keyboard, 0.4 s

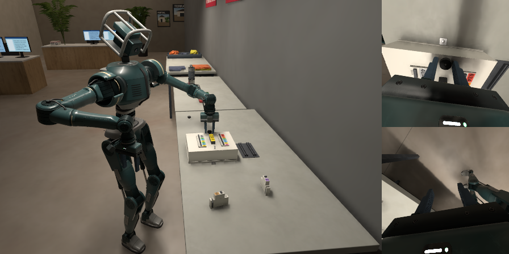R -269 607 893, -1 100 0, -91 -1 42, 58. L 114 657 1356, 2 100 -1, 100 -2 -1, 35. Base. Camera 752, 0 42 91, 100 0 0

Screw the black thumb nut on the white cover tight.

L> r1 i1 x20
